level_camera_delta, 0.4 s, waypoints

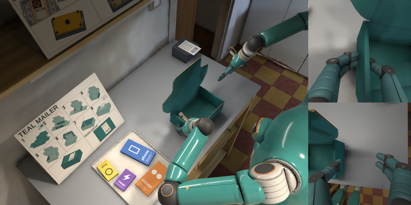R 347 1025 952, -38 92 9, 62 18 76, 79, tips 0 -49 145, 12 47 147, -12 47 147. L 120 1118 704, -31 80 52, 69 -19 70, 4, tips 0 12 145, 12 -8 146, -12 -10 146. Base. Camera 2008, -1 80 60, 100 1 0

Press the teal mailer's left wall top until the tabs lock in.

R500500500500500500501t500500500i500500500m500500500 L474514499501501500496t500482491i500514493m500514494 B500500500
